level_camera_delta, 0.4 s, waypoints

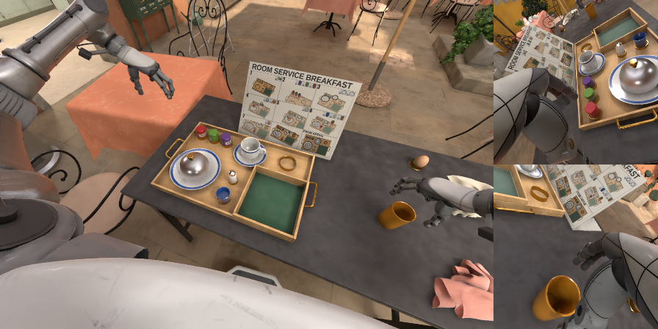R 476 518 218, 0 100 0, -34 0 94, 91, tips 10 -2 134, 26 105 135, 7 105 136, -11 43 71. L -333 407 605, 0 100 0, -100 0 9, 95, tips 10 5 134, 26 -106 136, 6 -107 135, -11 -44 71. Base. Head 14 54. Camera 1459, 0 81 58, 100 0 0

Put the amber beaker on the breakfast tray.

R500506499500500500499t500500500i500500500m500500499r500500500 L500500500500500500499t500500500i500499500m500500500r500500500 B500500500
